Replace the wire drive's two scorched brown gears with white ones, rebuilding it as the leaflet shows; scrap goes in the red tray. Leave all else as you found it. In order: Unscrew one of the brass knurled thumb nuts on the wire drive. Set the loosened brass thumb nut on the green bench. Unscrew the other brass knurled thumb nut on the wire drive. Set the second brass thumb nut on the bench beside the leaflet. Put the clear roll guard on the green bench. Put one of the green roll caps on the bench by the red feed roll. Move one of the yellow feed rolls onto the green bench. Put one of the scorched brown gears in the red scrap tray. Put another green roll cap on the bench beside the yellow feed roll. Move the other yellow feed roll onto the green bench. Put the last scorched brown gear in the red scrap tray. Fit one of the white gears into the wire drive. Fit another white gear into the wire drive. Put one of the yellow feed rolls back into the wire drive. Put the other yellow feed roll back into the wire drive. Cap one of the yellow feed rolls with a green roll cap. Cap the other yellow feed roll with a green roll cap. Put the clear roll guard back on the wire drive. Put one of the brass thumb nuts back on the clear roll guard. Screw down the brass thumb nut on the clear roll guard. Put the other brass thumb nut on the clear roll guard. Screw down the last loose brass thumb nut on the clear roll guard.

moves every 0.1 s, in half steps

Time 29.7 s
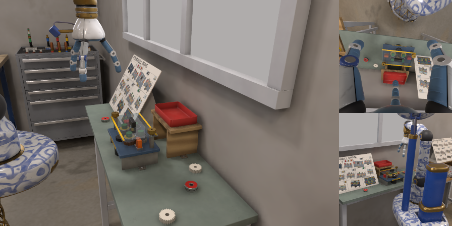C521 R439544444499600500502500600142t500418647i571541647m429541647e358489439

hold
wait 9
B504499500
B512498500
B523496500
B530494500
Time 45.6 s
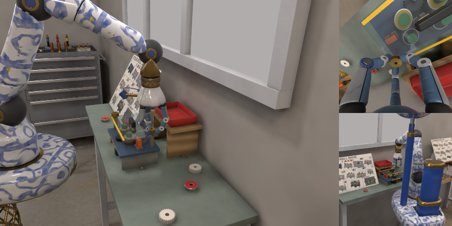C521 R483593445500600500553500585021t500483647i516510646m484509646e409497437

R500498500500384500500i487489492
R500498500497384499500
R498498501497384499500
R498498501498384501500
R498498501498384501500t500510496i490492495m511494495
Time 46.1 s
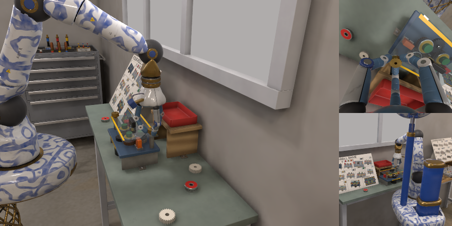C521 R483593445500600499447500585020t500483647i516509646m484509646e409497433

R498498501500384500500t500503499i497497499m504498499
R497498499500400500500t500499500i501500500m500501500
R499498498500484500500i501501500m499501500
R500498500500572500500t500499499i502501499m499502499
R498498501502608499500t500498499i502501499m499501499
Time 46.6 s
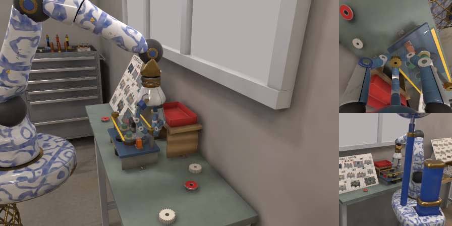C521 R483593446500600500435500576026t500480647i518510646m482511646e409497432

R498500501502616499500t500494500i505503500m495502500
R500500500503616501500t500491499i506504500m493504500
R502500499501616502500t500493500m496503501
R502500499500616500500t500497499m498502500
R500500500502616499500
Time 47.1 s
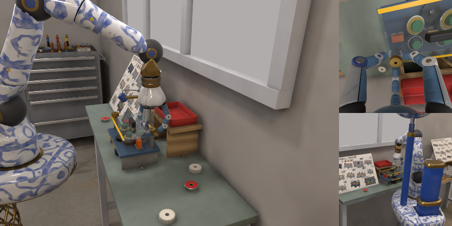C521 R483593446500600500530500595040t500471646i524514646m476514647e409497436

R497498499502616499500t500501500
R499498498501616502500
R500500500501616502500
R500500500502616499500
R500500500502616499500
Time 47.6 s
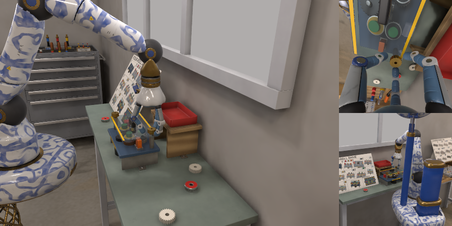C521 R483593446500600500599500514040t500472646i524514646m476514646e408496439

R500500500501614502500
R500500500501614502500
R500500500502614499500
R500500500502614499500
R500500500500616500500
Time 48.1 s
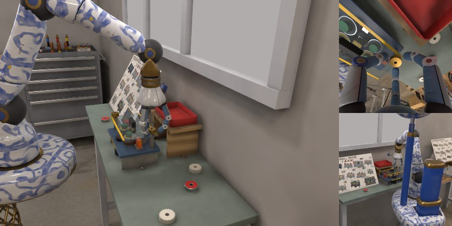C521 R483593445500600500547500412040t500472646i524514646m476514646e408497443

R500500500500616500500
R500500500500616500500t500502500i499499500m502499500
R500500500502616499500t500505500i497498500m504497500
R500500500502616499500
R498498501501616502500t500505500i497498500m504498500
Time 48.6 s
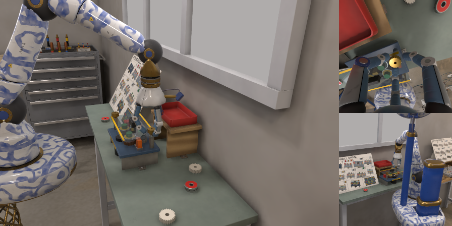C521 R483593445500600500441500419032t500477646i522513646m479512646e408497447

R498498501501608502500t500505500i497498500m504498500
R500500500500566500500t500505500i497498500m504498500
R500500500500522500500t500505500i497498500m504498500
Rt500499500i497498501m504497500
Ri497498501m504497500
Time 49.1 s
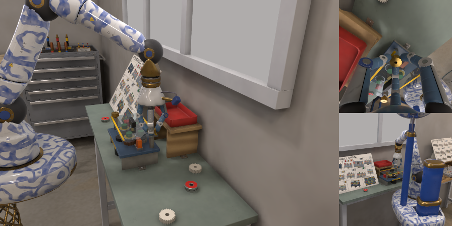C521 R483593446500600500414500449024t500480647i519510647m484510647e408497449

R499500498500490500500t500501499i499500500m501499499
R501500497499450498500t500508498i495497497m506497497
R501500497499406498500t500512496i489494494m512494494
R499500498498388501500t500514494i486491492m517492491
R499500498498384501500
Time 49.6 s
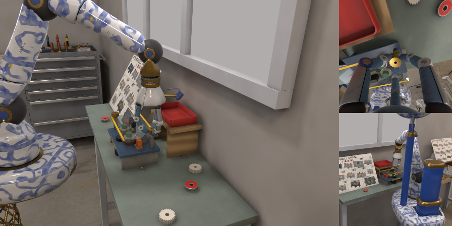C521 R483593446500600500468499405021t500482647i517510646m485508646e408497447

R501498497499382498500i487492493
R501498497499384498500
R502498499500384500500
R502498499498384501500
R500498500497384499500
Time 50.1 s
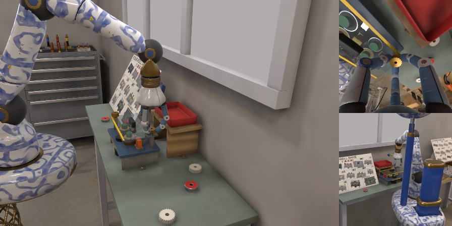C521 R483593445500600499571500430021t500482647i517510646m485508646e408497443

R500498500500384500500
R500498500500384500500
R500498500500384500500
R500498500498382501500
R500498500497384499500
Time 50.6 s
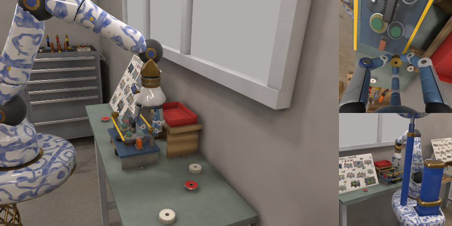C521 R483593445500600500594500534021t500482646i517510646m485509646e408496439

R500498500499384498500
R500498500500384500500
R499498498498384501500m515493492
R497498499498384501500
R497498499498384501500
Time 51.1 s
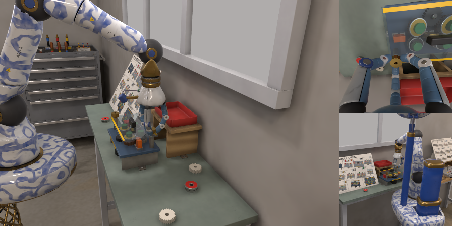C521 R483593445500600500511500599021t500483646i516511646m484509647e409497435

R497498499498384501500
R497498499497384499500
R497498499500386500500t500509496i491493495m512494494
R499498498500384500500t500503499i497498499m504498499
R499498498498400501500t500499500i501500500m500501500
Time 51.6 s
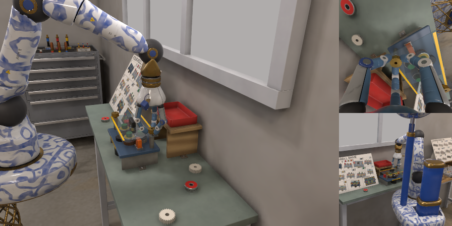C521 R483593445500600500416500554022t500482647i516511646m483509647e409497431

R497500499500482500500t500499500i501500500m499501500
R499500498502572499500t500499500i502501500
R499500498500610500500t500498500i502501500m499501500
R500500500500616500500t500494499i505503500m495502499
R500498500502616499500t500492499i506503500m493503499
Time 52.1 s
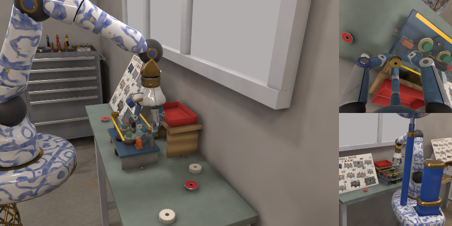C521 R483593445500600500474500596031t500477646i520513646m479512647e409497433

R500498500502616499500t500494500i505502501m495503500
R500500500501616502500i503500500
R500500500501616502500
R500500500502616499500i501500500
R500500500502614499500
